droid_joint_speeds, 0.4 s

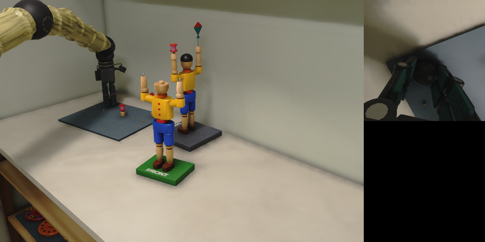R joints 104 -9 16 41 -15 -65 61, 1003 0 32, 0 0 -100, -68 -73 0, 38. Torso joints 581. Base. Camera -172 -1106 598, 78 49 -39, 52 -85 -3

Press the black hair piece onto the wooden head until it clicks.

[0.31, 0.10, 0.04, 0.33, -0.01, 0.02, 0.00, 0.75, 0.000, 0.000, 0.000, 0.000]
